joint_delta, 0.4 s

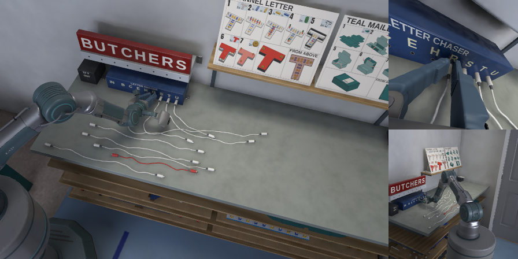R joints 43 63 82 139 38 14, 713 -487 41, 88 -26 -39, -21 -96 17, 9. Torso joints 167. Base. Camera -293 -729 1255, 57 1 -82, 12 -99 7

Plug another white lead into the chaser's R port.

R501500506510515491510 B500500500
